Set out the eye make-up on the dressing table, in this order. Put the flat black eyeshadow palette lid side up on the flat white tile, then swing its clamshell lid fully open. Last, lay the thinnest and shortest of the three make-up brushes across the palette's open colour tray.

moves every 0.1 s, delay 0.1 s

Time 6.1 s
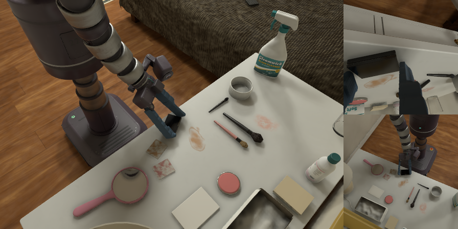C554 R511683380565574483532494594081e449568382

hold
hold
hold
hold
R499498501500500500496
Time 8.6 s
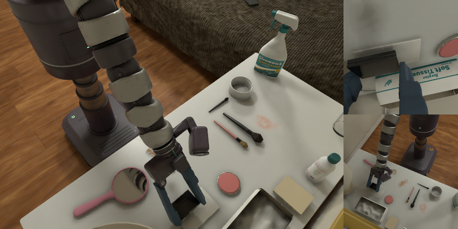C554 R522677301546575453576494565073e463570368

R503506494
R502503500500500499500
hold
hold
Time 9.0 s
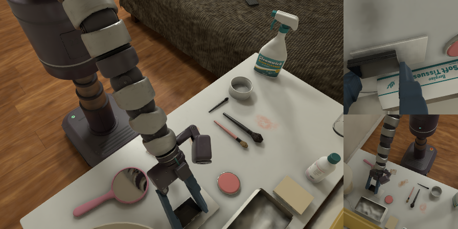C554 R523680297546574451577493563073e463576366

hold
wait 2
R500499504
R501500505
R501500505
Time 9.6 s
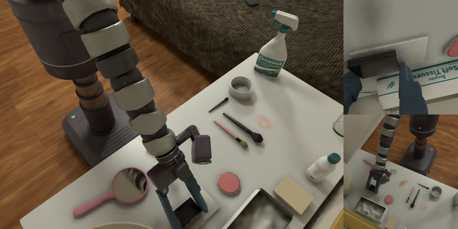C554 R523680298546574451577493563073e463576366

R500500504
R500500503
R500500502
R499500502
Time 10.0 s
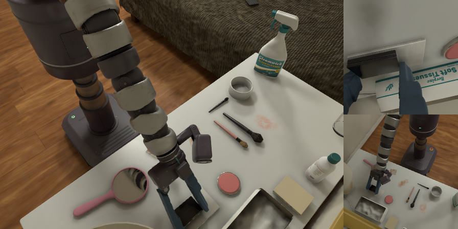C554 R524681298546574451577493563073e464577367

R499501502
R499498502
hold
hold
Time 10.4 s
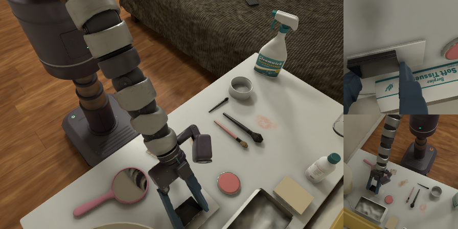C554 R524681299546574451577493563073e464577367

hold
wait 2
R499498501500500500510
R499498501500500500506
hold
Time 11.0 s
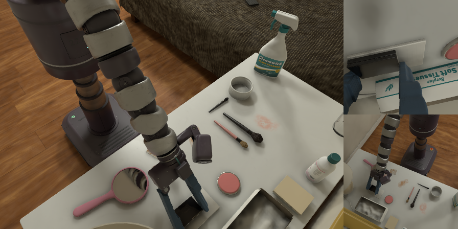C554 R524681298546574451577493563077e464577367

hold
hold
R500498502
hold
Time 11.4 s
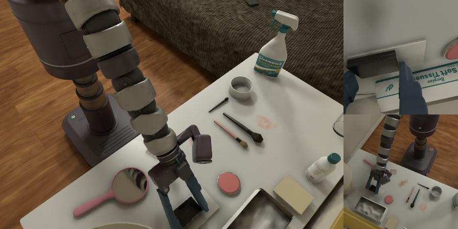C554 R524681298546574451577493563079e464577367

hold
hold
Re508502506
hold
R499500504
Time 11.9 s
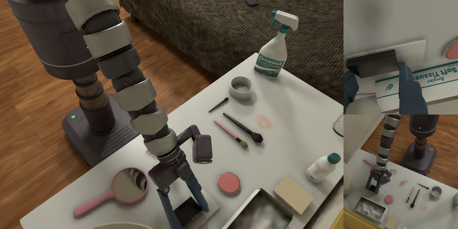C554 R524681298547574452577493564079e465577367

Re506503506
R500498501
Re504502505
R499497501
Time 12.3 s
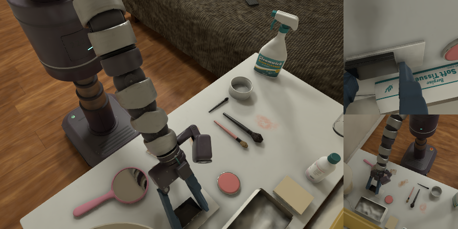C554 R524681299547574452577493563079e466577369

Re504504506
R500500502
hold
R499500502
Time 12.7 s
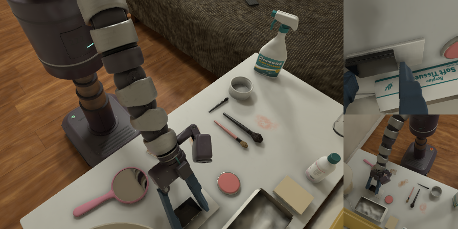C554 R524681298547574452577493563079e467578371

Re503506508
R500499501501501500500
R500500501503501501500
R501499501505501500500
